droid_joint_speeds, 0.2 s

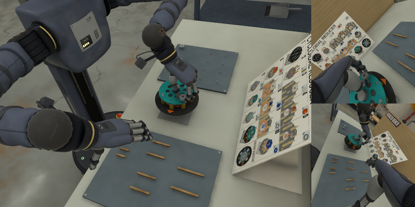R joints 112 65 -101 79 128 -80 -56, 539 -360 192, 0 0 -100, 34 94 0, 96, tips 15 -26 115, 21 119 115, 4 121 117, -12 121 113, -28 117 92. L joints 100 10 -95 92 63 -80 83, 565 -59 117, 0 0 -100, -100 5 0, 16, tips 16 -31 124, 24 -62 126, 6 -63 125, -10 -40 62, -21 -40 56. Torso joints 641. Base. Camera 830 -571 707, -41 55 -73, 85 51 -9

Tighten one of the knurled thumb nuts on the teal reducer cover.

[0.00, 0.00, 0.00, 0.01, 0.00, 0.01, 0.01, 0.00, 0.000, 0.000, 0.000, 0.000, 0.000, 0.000, 0.000, 0.000, 0.000, 0.000, 0.000, 0.000, 0.000, 0.000, 0.000, -0.20, 0.48, 0.20, 0.08, 0.41, 1.09, -2.23, 0.99, -0.005, 0.003, -0.002, 0.000, 0.000, 0.000, 0.000, 0.000, 0.000, 0.001, 0.000, -0.008, -0.003, 0.000, -0.008, 0.003, 0.000, 0.000, 0.00]
